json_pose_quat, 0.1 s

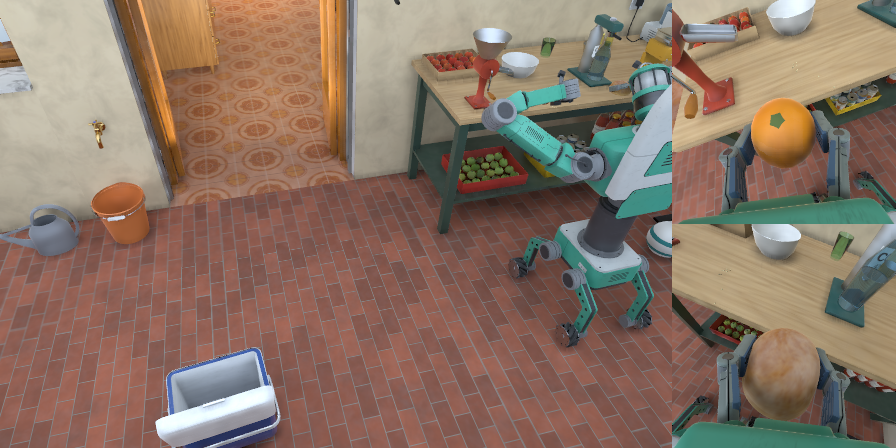R 435 -194 931, 80 18 -57, 21 -98 0, 65. L 436 182 934, 80 -17 -58, -21 -98 0, 63. Base. Camera -1202 1547 1969, 71 -18 -68, -25 -97 -1
{"right": {"position": [0.435, -0.194, 0.931], "rotation": [0.052, -0.881, -0.094, -0.460], "gripper": 0.065}, "left": {"position": [0.436, 0.182, 0.934], "rotation": [0.047, 0.883, -0.095, 0.458], "gripper": 0.063}, "base": [0.000, 0.000, 0.000]}

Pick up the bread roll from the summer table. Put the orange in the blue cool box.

{"right": {"position": [0.434, -0.190, 0.932], "rotation": [0.050, -0.881, -0.095, -0.460]}, "left": {"position": [0.435, 0.185, 0.934], "rotation": [0.049, 0.882, -0.094, 0.458], "gripper": 0.054}, "base": [-0.011, 0.027, 0.000]}
